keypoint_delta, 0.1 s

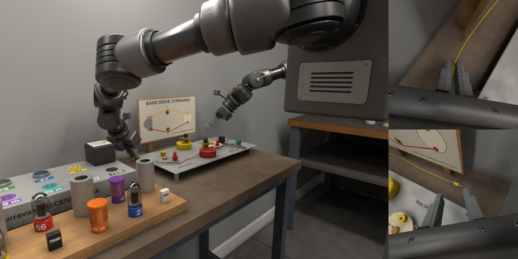R 64 216 1106, -70 70 11, 16 0 99, 35. L -233 293 899, 23 82 52, 91 0 -40, 8. Base. Camera 309, 0 21 98, 100 0 0

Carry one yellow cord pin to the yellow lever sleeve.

R500500500 L509472494492501503507500497 B500500500
